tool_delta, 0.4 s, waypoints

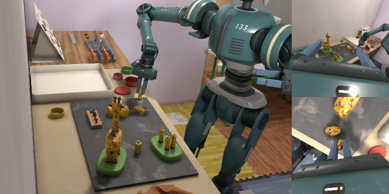R 43 747 1473, -11 97 -20, -89 -1 46, 16. L 425 442 1054, -95 7 30, 30 13 94, 110. Base. Camera 845, 4 46 88, 100 -9 0

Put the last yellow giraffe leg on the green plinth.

R595387508496500518484 L500500500 B500500500
